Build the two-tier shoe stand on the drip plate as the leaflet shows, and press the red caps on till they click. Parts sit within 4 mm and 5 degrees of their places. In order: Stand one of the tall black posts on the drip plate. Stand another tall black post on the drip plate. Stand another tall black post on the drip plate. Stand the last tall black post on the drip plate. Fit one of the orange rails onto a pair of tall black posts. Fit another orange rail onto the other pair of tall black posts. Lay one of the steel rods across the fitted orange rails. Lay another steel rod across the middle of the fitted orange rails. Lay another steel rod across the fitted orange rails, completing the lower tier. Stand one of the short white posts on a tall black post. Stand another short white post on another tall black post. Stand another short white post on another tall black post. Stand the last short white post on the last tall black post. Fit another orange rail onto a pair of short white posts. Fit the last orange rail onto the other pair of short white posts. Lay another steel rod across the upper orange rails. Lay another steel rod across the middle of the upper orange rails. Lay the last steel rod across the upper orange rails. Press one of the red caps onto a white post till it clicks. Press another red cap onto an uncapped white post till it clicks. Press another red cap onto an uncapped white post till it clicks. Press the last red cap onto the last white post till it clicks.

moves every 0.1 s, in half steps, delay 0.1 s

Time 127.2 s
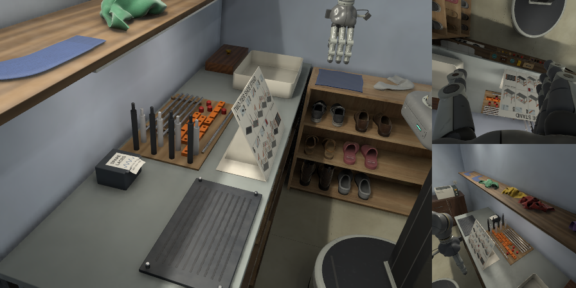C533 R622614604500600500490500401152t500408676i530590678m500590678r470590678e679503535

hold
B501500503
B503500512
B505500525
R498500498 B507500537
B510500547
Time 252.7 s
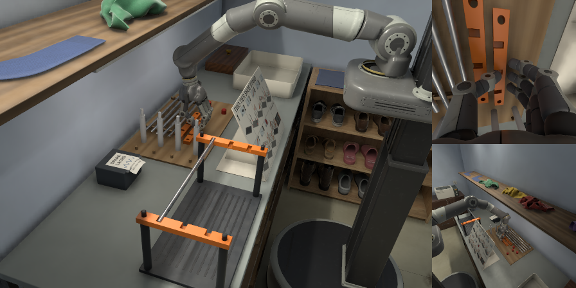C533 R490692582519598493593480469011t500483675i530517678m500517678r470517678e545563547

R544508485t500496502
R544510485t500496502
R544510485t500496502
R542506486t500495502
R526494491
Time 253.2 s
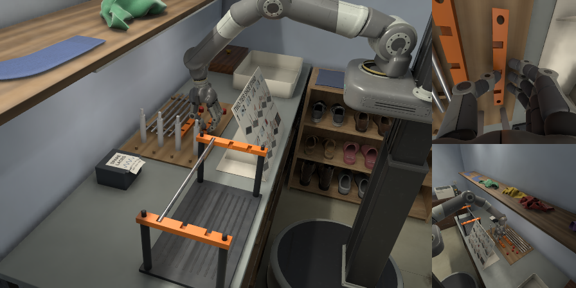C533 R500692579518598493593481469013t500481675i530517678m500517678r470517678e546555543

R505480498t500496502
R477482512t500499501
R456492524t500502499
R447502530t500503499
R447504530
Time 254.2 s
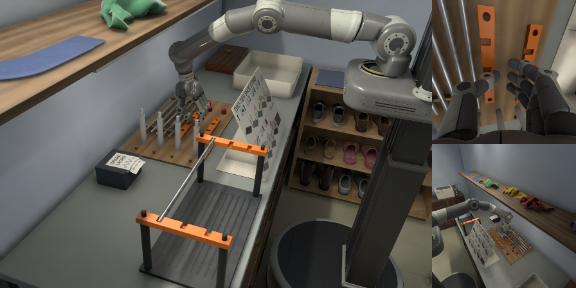C533 R482690590521598493593478470014t500480676i530517678m500517678r470517678e545577556

R491522504
R504516498
R516512493
R530510489e500456485
R544510485
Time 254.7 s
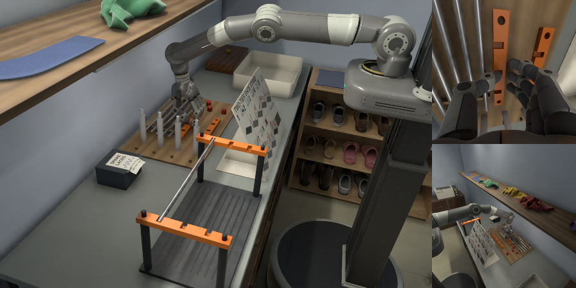C533 R481692590519598493593480469012t500482675i530517678m500517678r470517678e545576556

R549510483t500497501
R547506484
R529492492t500496502
R510478498
R498468501t500499501
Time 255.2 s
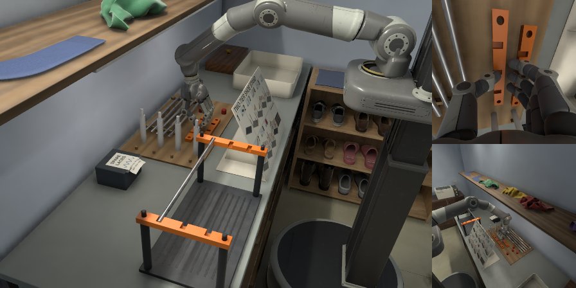C533 R490691587519598493593480469014t500480676i530517678m500517678r470517678e545565551

R497468503501500502500
R495482513504500509500t500501499
R491492524505500517500
R487496534509500525500
R484494542511500530500
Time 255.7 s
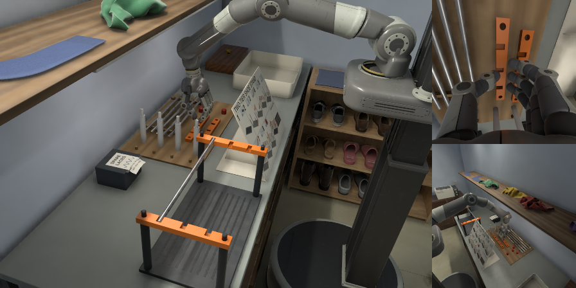C533 R488686591510599496594489469014t500480676i530517678m500517678r470517678e547557550

R482494543510500533500
R483494545511500535500
R483496545513500534500
R484496542511500530500
R486496537509500526500
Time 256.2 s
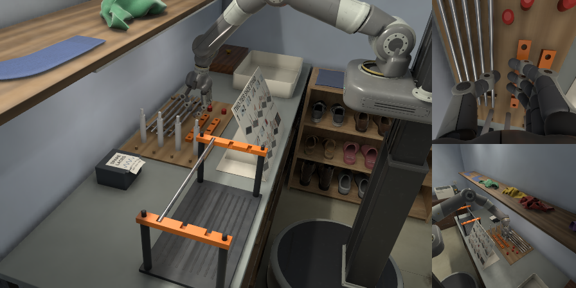C533 R482685604480598507593521470014t500480676i530517678m500517678r470517678e551547556

R487498530508500523500
R492500521505500517500
R495498513503500512500
hold
hold
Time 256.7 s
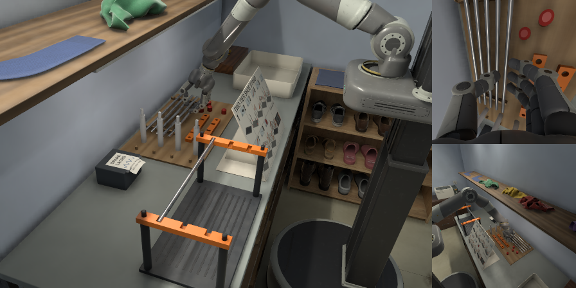C533 R479684610465593512588537471014t500480676i530517678m500517678r470517678e555544565

hold
hold
R498514501
R498530501
R497538499500502500500
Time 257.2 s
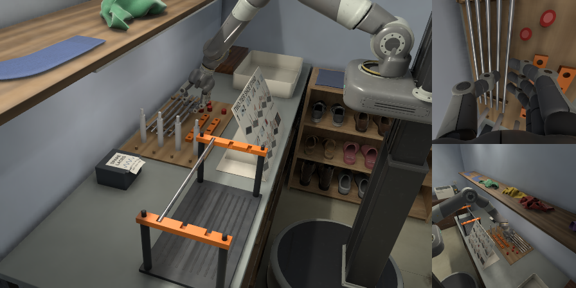C533 R479686610465593512588537471014t500480676i530517678m500517678r470517678e554547565

R496534500
R496530500
R495526502
R494520501
R496518500e499516513
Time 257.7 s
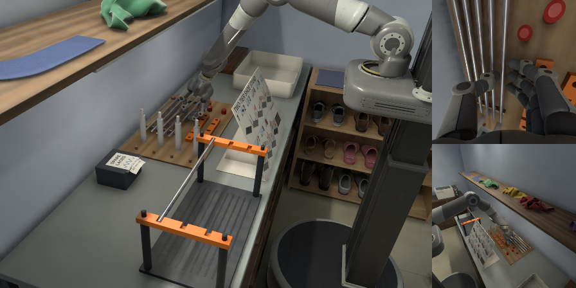C533 R477695610465593512588537470014t500480676i530517678m500517678r470517678e552553566

R496516500e502512514
R497514503e497516508
R499516503e496514502
Rm500502501r500502501e498510501
Rt500500501i500502501r500503501
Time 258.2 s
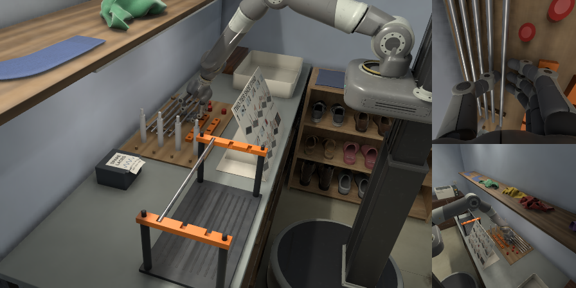C533 R477696610464593512588538470011t500481675i530516677m500515677r470515677e552555568

Ri500503502m500503502
Rt500499500i500499501m500499501r500499501
Rt500498500i500497501m500497501r500497501
Ri500497501m500497501
Ri500497501m500502501r500502501
Rt500501500i500501500m500501500r500501500
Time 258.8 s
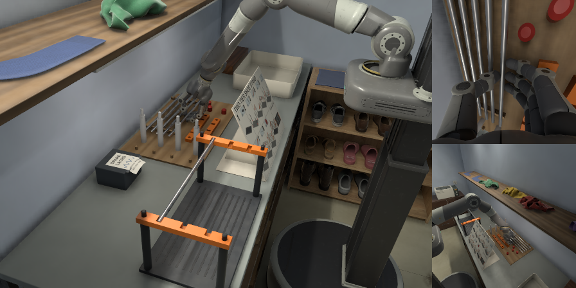C533 R477697610464593512588538470008t500480675i530512678m500512678r470512677e552555568

Rt500506499i500500499m500499500r500499500
Rt500509497i500498499m500497499r500497499
Rt500510497i500496499m500496499r500496499
R500510500m500495499r500495499
R500502500
R500492500
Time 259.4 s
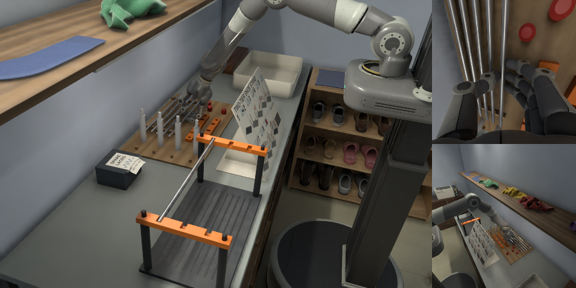C533 R477697610464593512588538470006t500482675i530512677m500512677r470512677e552555568

R500480500
R501470502t500510497i500494498m500494498r500494498
R501462502
R500460500
R499466498
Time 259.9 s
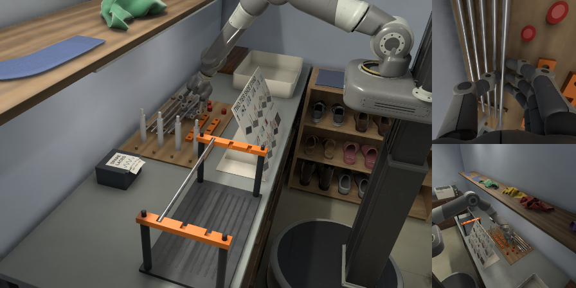C533 R477690611464593512588538470006t500483676i530512678m500512678r470512678e553549566

R501478497
R501488502
hold
hold
hold
